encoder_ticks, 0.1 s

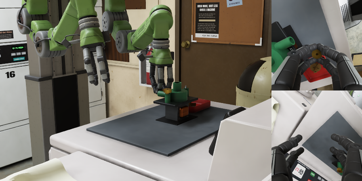R joints 11 -29 79 78 55 -143 -88, 485 -277 178, 30 -6 -95, -65 72 -25, 68, tips 18 -42 147, 18 42 147, -18 42 146, -18 -42 147. L joints -23 -6 58 64 113 156 111, 472 27 91, 0 0 -100, -90 43 0, 0, tips 19 6 146, 18 -5 147, -18 -5 146, -18 6 146. Torso joints 809. Base. Camera 1282 -985 378, -66 72 -22, 74 68 -2
2172,1721,2948,2930,2679,426,1043,68,18,-42,147,18,42,147,-18,42,146,-18,-42,147,1783,1976,2708,2776,3339,3821,3310,0,19,6,146,18,-5,147,-18,-5,146,-18,6,146,809,0,0,2048

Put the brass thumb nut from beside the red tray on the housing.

2172,1720,2949,2930,2680,426,1044,68,18,-43,147,18,42,147,-18,42,146,-18,-43,147,1810,2081,2665,2738,3272,3895,3483,0,19,-6,141,18,13,138,-18,9,138,-18,-9,138,809,0,0,2048
